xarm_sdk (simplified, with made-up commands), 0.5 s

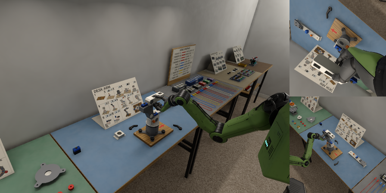R 635 -370 297, 91 -40 0, -2 -3 -100, 29, tips 16 24 124, 23 68 126, 6 68 125, -11 43 56. Base. Camera 389 576 826, 28 -84 -46, -93 -35 6
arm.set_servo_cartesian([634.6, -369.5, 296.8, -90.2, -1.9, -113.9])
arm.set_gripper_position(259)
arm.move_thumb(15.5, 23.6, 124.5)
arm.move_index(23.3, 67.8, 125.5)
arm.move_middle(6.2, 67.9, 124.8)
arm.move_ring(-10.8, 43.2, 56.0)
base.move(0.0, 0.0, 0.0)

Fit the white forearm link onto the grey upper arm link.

arm.set_servo_cartesian([634.9, -369.9, 295.5, -90.4, -2.1, -113.9])
arm.set_gripper_position(353)
arm.move_thumb(15.9, 16.3, 124.4)
arm.move_index(23.4, 74.5, 125.7)
arm.move_middle(6.2, 74.7, 125.1)
arm.move_ring(-10.8, 42.7, 57.0)
